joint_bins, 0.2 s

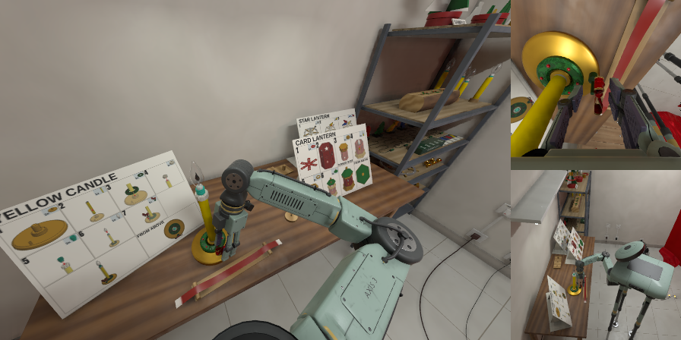R joints 57 84 -76 132 110 -95 -57, 526 96 849, -20 23 -95, -72 -69 -1, 44. Torso joints 598. Base. Camera 243 0 1343, 81 0 -59, 0 -100 0

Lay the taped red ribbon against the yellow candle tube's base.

127 130 132 126 134 126 129 94 128 128 128 128
